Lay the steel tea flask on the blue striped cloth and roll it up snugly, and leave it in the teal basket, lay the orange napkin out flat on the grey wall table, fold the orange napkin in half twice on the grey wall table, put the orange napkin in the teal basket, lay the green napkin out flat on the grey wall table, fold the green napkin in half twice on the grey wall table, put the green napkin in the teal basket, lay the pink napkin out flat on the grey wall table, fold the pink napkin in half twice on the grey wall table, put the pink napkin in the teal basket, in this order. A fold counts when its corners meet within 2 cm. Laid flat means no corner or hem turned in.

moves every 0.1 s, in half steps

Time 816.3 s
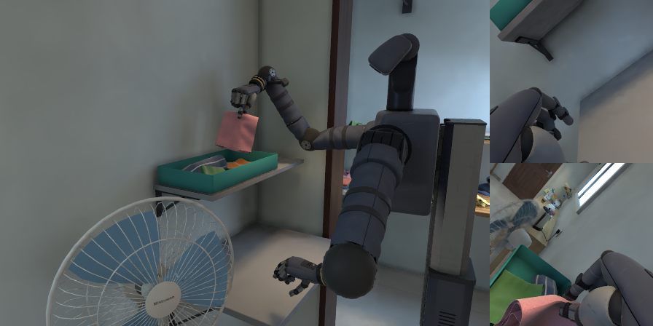C512 R495523572470593477447464423000t514539625i519553626m506545563r490543556l478542551e567550608 L529640489451581532568558456033t514486625i515420625m507456574r490460566l478461559e548578394

hold
hold
hold
hold
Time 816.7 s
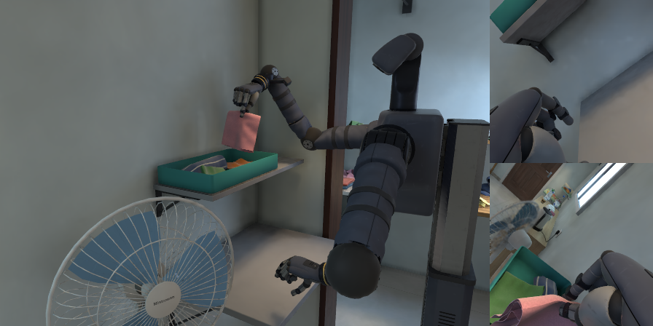C512 R497522572470593478447464423000t514539625i519553626m506545563r490543556l478542551e567550608 L530639488451581532568559456033t514486625i515420625m507456574r490460566l478461559e548577394

hold
hold
hold
hold
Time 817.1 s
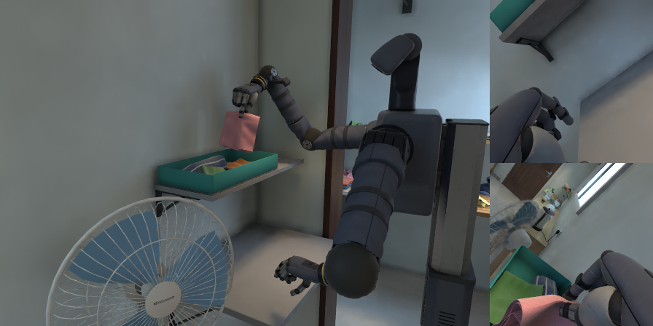C512 R497522572470593478447464423000t514539625i519553626m506545563r490543556l478542551e567550608 L530639488451581532568559456033t514486625i515420625m507456574r490460566l478461559e548577394

hold
hold
hold
hold
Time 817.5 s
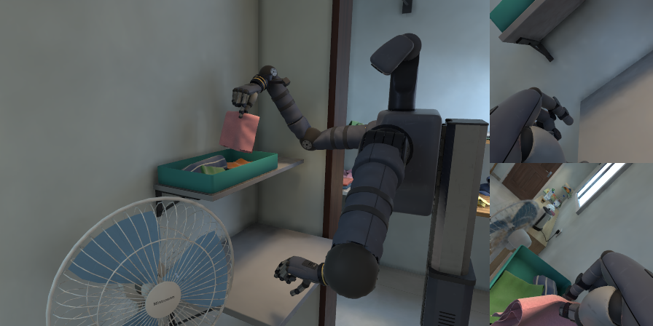C512 R497522572470593478447464423000t514539625i519553626m506545563r490543556l478542551e567550608 L530640488451581532568559456033t514486625i515420625m507456574r490460566l478461559e548578394

hold
hold
hold
hold
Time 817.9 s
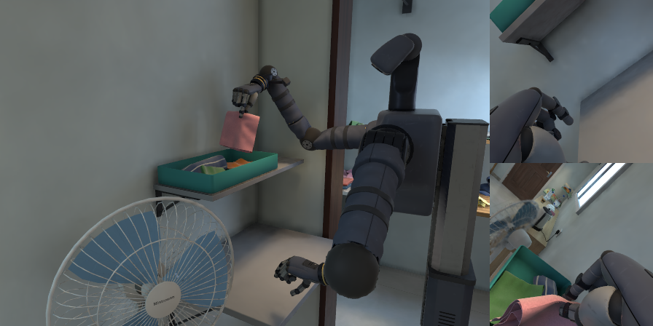C512 R497522572470593478447464423000t514539625i519553626m506545563r490543556l478542551e567550608 L530639488451581532568559456033t514486625i515420625m507456574r490460566l478461559e548578394

hold
hold
hold
hold
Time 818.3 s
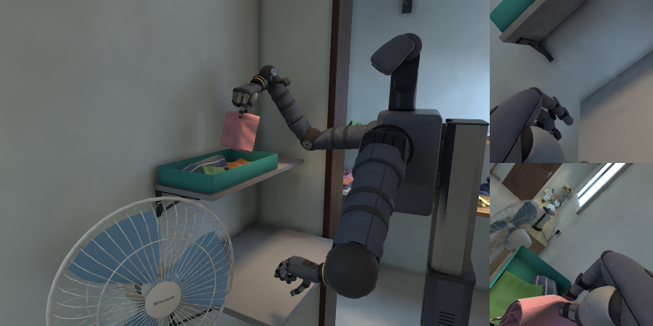C512 R497522572470593478447464423000t514539625i519553626m506545563r490543556l478542551e567550608 L530639488451581532568559456033t514486625i515420625m507456574r490460566l478461559e548578394

hold
hold
hold
hold
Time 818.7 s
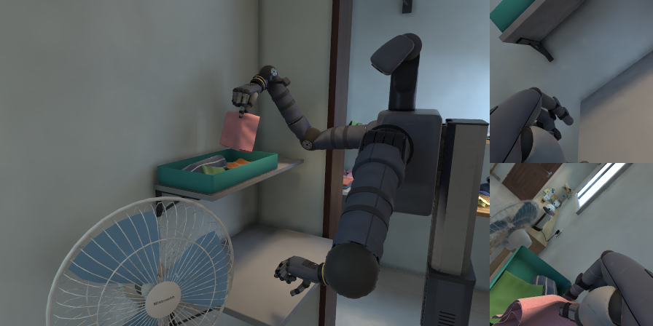C512 R497522572470593478447464423000t514539625i519553626m506545563r490543556l478542551e567550608 L530639488451581532568559456033t514486625i515420625m507456574r490460566l478461559e548577394

hold
hold
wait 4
R498500495
R494502489500498500500e502492505
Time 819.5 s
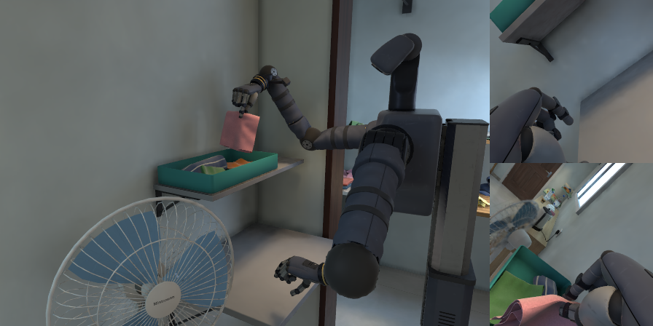C512 R497522571470593477447464423000t514539625i519553626m506545563r490543556l478542551e567550608 L530639488451581532568559456033t514486625i515420625m507456574r490460566l478461559e548577394

R488504482e503488508
R484506481503498499500
R485510479
R485514477500496500500e497498497
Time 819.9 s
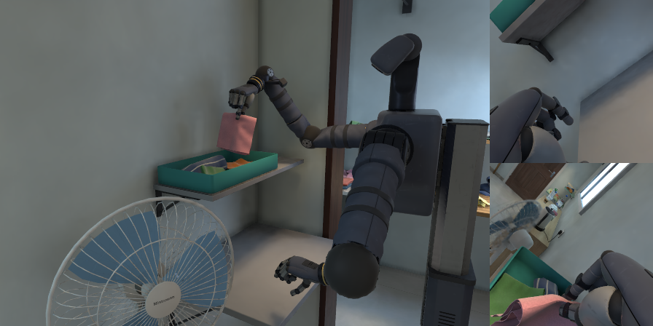C512 R494524567471593478448465422000t514539625i519553626m506545563r490543556l478542551e566548607 L530639488451581532568559456033t514486625i515420625m507456574r490460566l478461559e548578394

R486518480500496500500e504496506
R491520486
R494522489503500499500
R494526489
